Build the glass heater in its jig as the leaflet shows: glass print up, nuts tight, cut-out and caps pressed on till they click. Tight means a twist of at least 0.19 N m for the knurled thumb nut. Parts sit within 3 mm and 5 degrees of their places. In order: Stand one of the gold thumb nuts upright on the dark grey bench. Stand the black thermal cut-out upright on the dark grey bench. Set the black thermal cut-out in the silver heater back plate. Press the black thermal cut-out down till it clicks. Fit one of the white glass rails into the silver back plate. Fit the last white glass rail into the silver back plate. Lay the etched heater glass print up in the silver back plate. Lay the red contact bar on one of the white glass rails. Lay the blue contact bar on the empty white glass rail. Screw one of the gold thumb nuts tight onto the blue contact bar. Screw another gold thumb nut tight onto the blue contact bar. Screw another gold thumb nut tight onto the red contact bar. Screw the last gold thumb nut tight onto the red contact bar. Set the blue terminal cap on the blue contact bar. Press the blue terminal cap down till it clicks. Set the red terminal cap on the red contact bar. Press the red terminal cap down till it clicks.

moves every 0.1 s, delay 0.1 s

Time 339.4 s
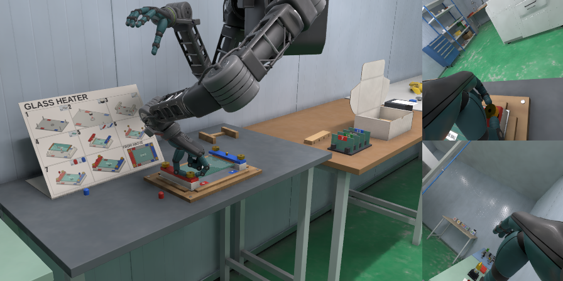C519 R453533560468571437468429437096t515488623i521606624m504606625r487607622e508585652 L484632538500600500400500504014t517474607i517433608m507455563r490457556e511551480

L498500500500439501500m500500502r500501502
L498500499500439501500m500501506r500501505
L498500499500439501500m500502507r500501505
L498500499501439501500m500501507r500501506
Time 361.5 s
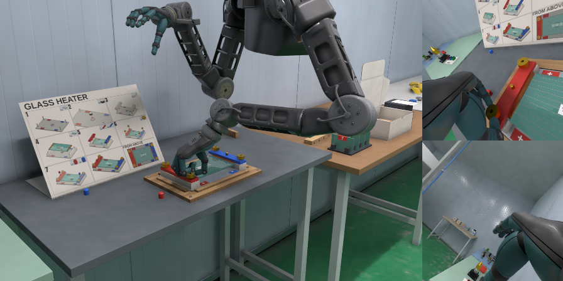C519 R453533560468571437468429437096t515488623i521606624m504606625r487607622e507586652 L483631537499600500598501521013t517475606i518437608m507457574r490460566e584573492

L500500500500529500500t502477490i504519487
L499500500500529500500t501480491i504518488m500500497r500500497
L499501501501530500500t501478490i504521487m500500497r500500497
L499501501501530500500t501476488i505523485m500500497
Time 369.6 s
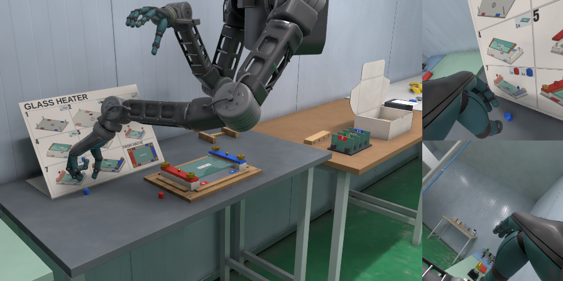C519 R453533560468570437468429437096t515488623i521606624m504606625r487607622e507585652 L408628535499600500599501514025t515474624i524433626m506434625r490460566e515569499

L493520506m500499500
L496524503
L499523501
L500518500
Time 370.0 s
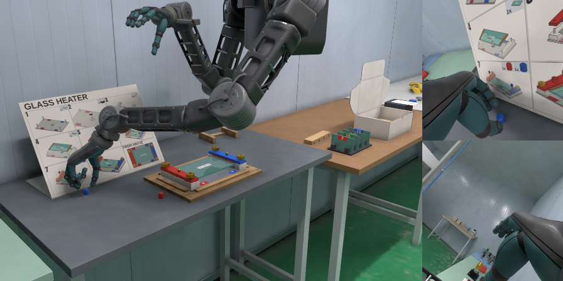C519 R453533560468571437468429437096t515488623i521606624m504606625r487607622e507585652 L405637536500600500599500514026t515474625i524433626m506433625r490460566e513570504

L500511500
hold
hold
hold
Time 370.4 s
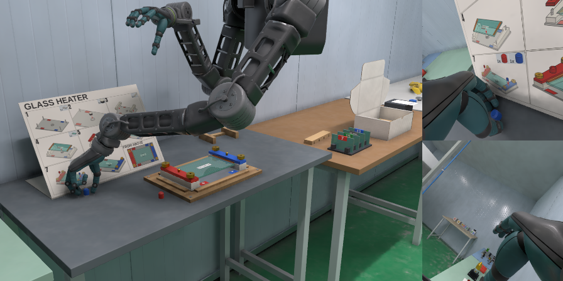C519 R453533560468571437468429437096t515488623i521606624m504606625r487607622e507585652 L405640537499600500599501514026t515474625i524433626m506433625r490460566e512570506

hold
Lt500494500i500506500m500505500
hold
Lt500494500i500506500m500505500
Lt500495500i500506500m500505500
Lt500495500i500506500m500505500
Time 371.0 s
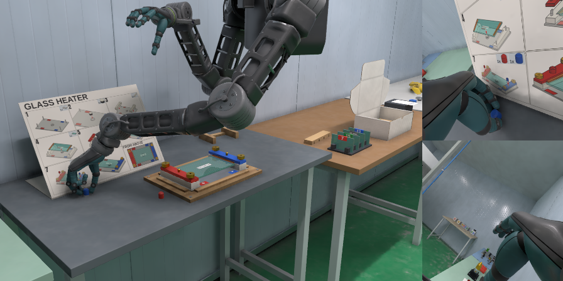C519 R453533560468571437468429437096t515488623i521606624m504606625r487607622e507585652 L405640537499600500599501514015t515468625i524439626m506438625r490460566e512570505

Lt500497500m500505500
Lt500500499i500501499m500505500
Lt500496499i499504499m500501500
Lt501490497i499506498m500502498r500500498
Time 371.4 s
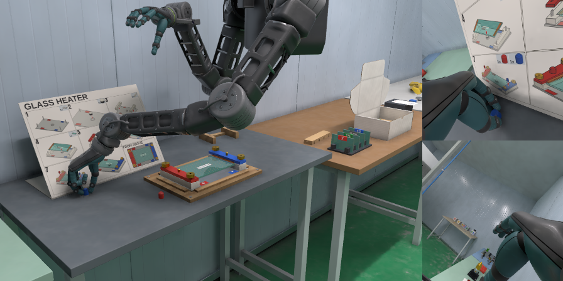C519 R453533560468571437468429437096t515488623i521606624m504606625r487607622e507585652 L405640537499600500599501514010t515467625i524442626m506443626r490460566e512570505

Lt501491498i499505499m500501499r500500497
Lm500502499
Lr500500497
Lr500500497
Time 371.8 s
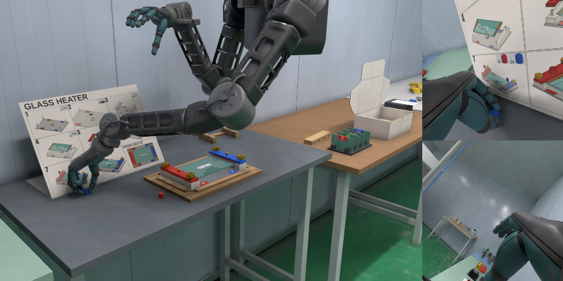C519 R453533560468571437468429437096t515488623i521606624m504606625r487607622e507585652 L405640536499600500599501514009t515466625i524442626m506442626r490460564e512570505

L500497500
L500494500i499505498r500499498
L500487500m500503498r500499498
L500481500t501492498
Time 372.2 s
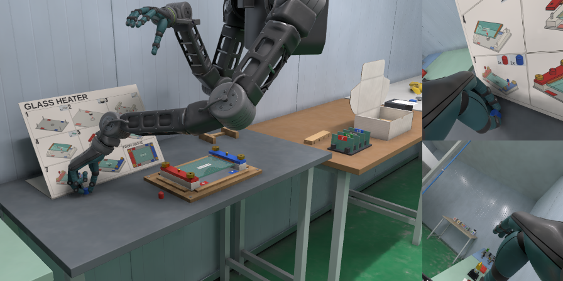C519 R453533560468571437468429437096t515488623i521606624m504606625r487607622e507585652 L405638537499600500599501514009t515466625i524442626m506442626r490459561e513570505

L500469500e499494487
L499459500
L499454500
L500457500
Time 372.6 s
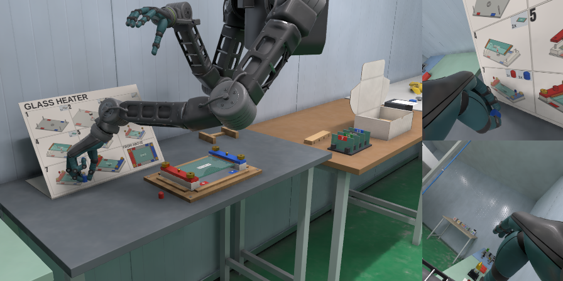C519 R453533560468571437468429437096t515488623i521606624m504606625r487607622e507586652 L405627537499600500599501514008t515466625i524442626m506442625r490459559e513568501

L500467500
L500479500500500499500
L500490500
L500496500
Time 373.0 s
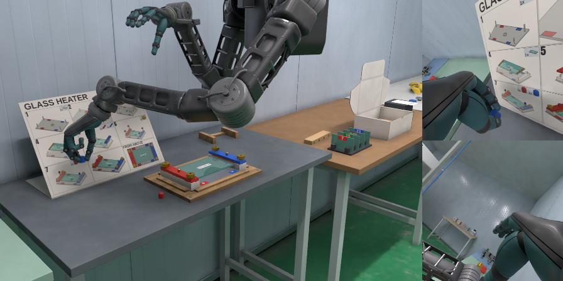C519 R453533560468570437468429437096t515488623i521606624m504606625r487607622e507586652 L405613536499600500599501514008t515466625i524442626m506442625r490459559e512566498

hold
hold
B499499501
B493496510
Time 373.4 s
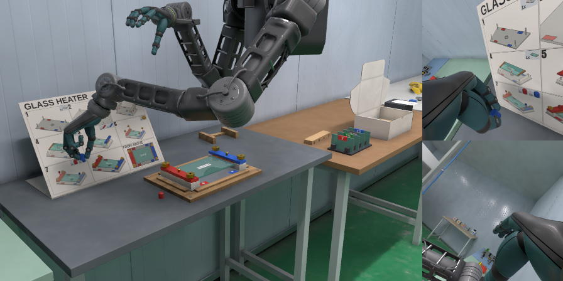C519 R453533560468571437468429437096t515488623i521606624m504606625r487607622e507586652 L405612536500600500599500514008t515466625i524442626m506442625r490459559e511566497

B481489526
B468482544
B457477558
B450475567
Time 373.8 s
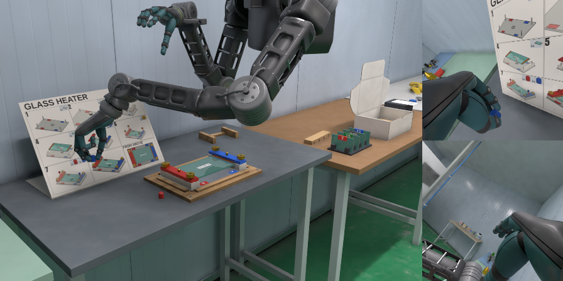C519 R463533559473571434473429435096t515488623i521606624m504606625r487607622e509586654 L418612531500600500598500522008t515466625i524442626m506442625r490459559e523566500

B448477568
B451481563
B460487551
B473493534
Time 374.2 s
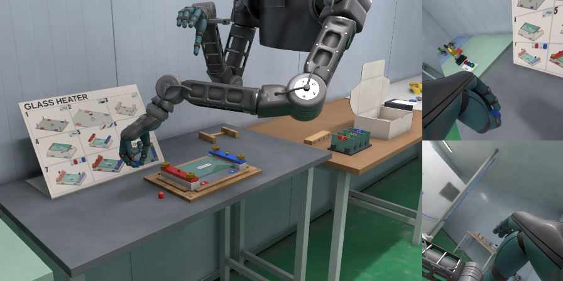C519 R490533557486571431486429431096t515488623i521606624m504606625r487607622e516586660 L450612521500600500592500540008t515466625i524442626m506442625r490459559e559566511

B489497515
hold
hold
hold
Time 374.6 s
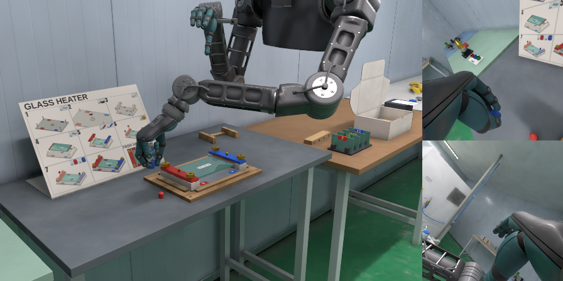C519 R495533557489570430489429430096t515488623i521606624m504606625r487607622e519586661 L457612519499600500590500544008t515466625i524442626m506442625r490459559e571566515

hold
Lt502492498
hold
hold
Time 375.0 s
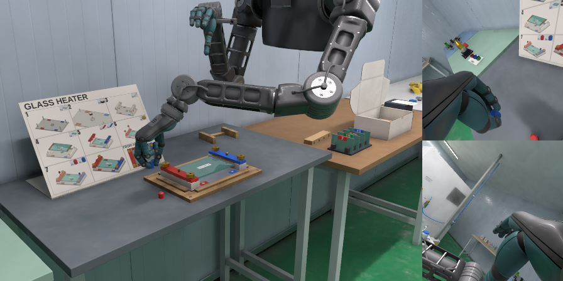C519 R495533556489570430489429430096t515488623i521606624m504606625r487607622e519586661 L457612519500600500590500544008t515466625i524442626m506442625r490459559e570566515

L505500506500503500500
L511501514500507500500r500499499
L519502523500512500500
L526502531500516500500t502491498i499506499
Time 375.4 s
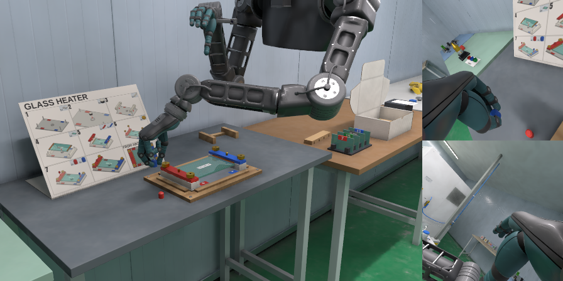C519 R495533556489571430489429430096t515488623i521606624m504606625r487607622e519586661 L460612523500600500593500538008t515466625i524442626m506442625r490458559e572566514

L533502540500521500500i499506498
L538503546500524499500m500502499
L541503550501526499500t501491497e528500489
L541503551501526500500r500500499e525498489
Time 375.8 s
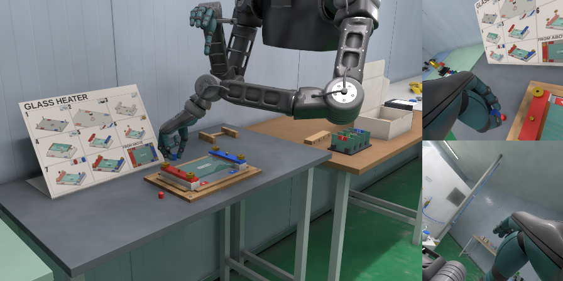C519 R495533556489571430489429430096t515488623i521606624m504606625r487607622e519586661 L474613539500600499600500509008t516466625i524443626m506442625r490458558e583569511

L541503551501526500500m500503499
L542503551501527499500
L541503551501527499500
L541503550500526500500
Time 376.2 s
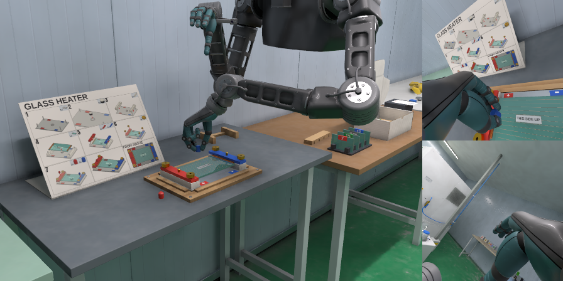C519 R495533557489571430489429430096t515488623i521606624m504606625r487607622e519586661 L491614560500600500596500471008t516465625i525442626m507442625r490458557e593568507

L540505550500526500500
L539507548501525499500
L532511540501522499500
L525514530501517500500
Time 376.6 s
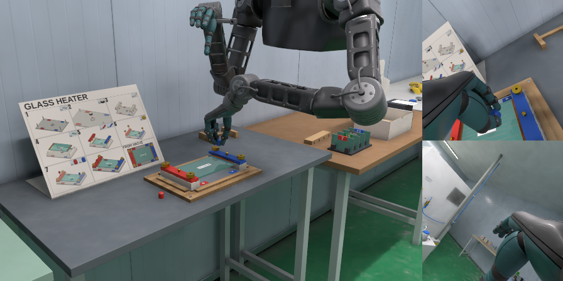C519 R495533557489571430489429430096t515488623i521606624m504606625r487607622e519586661 L508616580500600500580500440008t516465625i525442626m507442625r490458557e596568507

L514516517500511500500
L506515507500506499500
L501509501
hold
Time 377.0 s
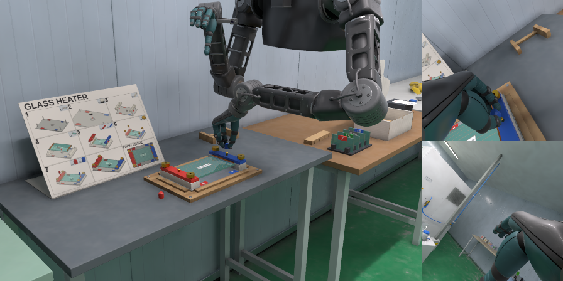C519 R495533556489571430489429430096t515488623i521606624m504606625r487607622e519586661 L513622586500600500570500429008t516465625i525442626m507442625r490458557e596569508

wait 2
L499500500
hold
L499503500
L499507499500500501500
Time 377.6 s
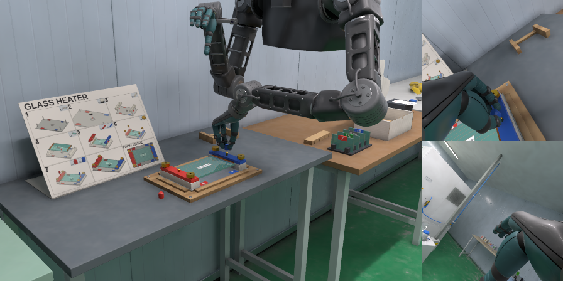C519 R495533556489571430489429430096t515488623i521606624m504606625r487607622e519586661 L513623586500600500570500429008t516465625i525442626m507442625r490458557e596569508

L500511499
L500512499500499501500
L500509500
hold
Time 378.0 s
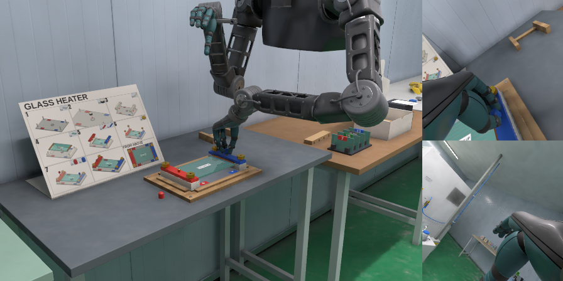C519 R495533556489571430489429430096t515488623i521606624m504606625r487607622e519586661 L513627586499600500571501429008t516465624i525443626m507442625r490458557e597570509

hold
hold
Lt500495499i499503499m500501500
Lt499500500i500501500m500500501
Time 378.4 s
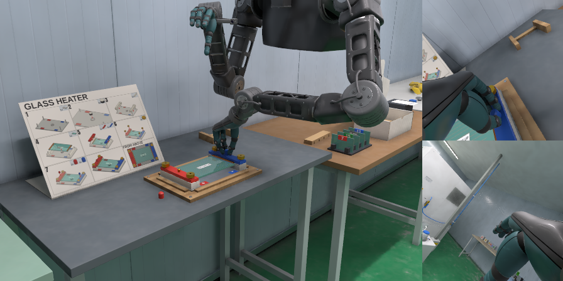C519 R495533556489571430489429430096t515488623i521606624m504606625r487607622e519586661 L513627586499600500571501430008t516466625i524443626m507442625r490458557e598570509

Lt500502500i500498500m500498500
Lt500504500i500496500m500496500
Li500496500
Li500497500m500497500
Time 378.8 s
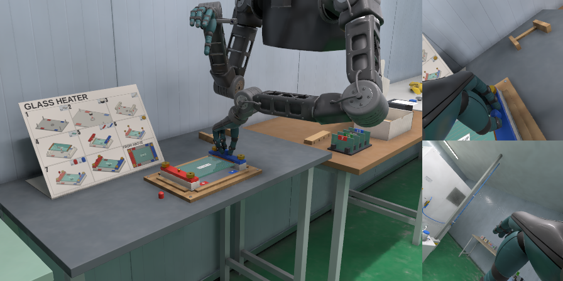C519 R495533556489571430489429430096t515488623i521606624m504606625r487607622e519586661 L513627586499600500571501430014t515469625i525440626m507439625r490458557e597570509

Lt500500499i500497500r500501504
Lt500499500i499499500r500501505
L500496499502500502500t500499500r500501506
L501489497505500504500r500501505
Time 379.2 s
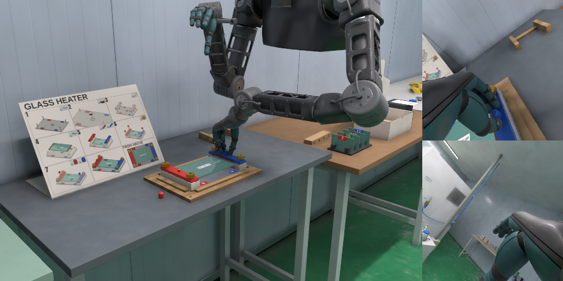C519 R495533557489571430489429430096t515488623i521606624m504606625r487607622e519586661 L512627586499600500571501430017t515470624i524437626m507437625r490459561e597570509

L502484495507500506500
L502484495507500507500
L501488498505500506500
L500494499
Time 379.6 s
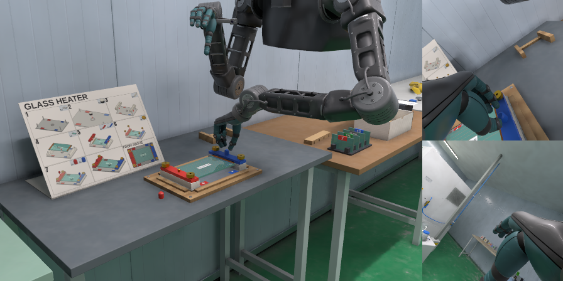C519 R495533556489570430489429430096t515488623i521606624m504606625r487607622e519586661 L513621585490599509570513430017t515469625i524437626m507437625r490460565e602567506

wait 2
L500500500
hold
Li500499500
Lt514494499i501492501m500495502r500500502
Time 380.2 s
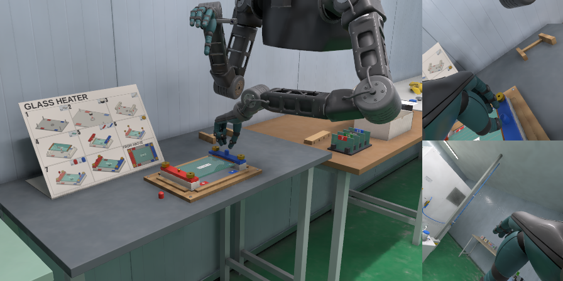C519 R495533556489571430489429430096t515488623i521606624m504606625r487607622e519586661 L513620585489599510570515430017t515469625i524437626m507437625r490460565e604567505

Lt538477491i503461498m500472505r500501516
Lt548460476i503438485m500442499r497475548
Lt535448462i501437474m498430484r494424547
Lt504446456m498446478r493403517
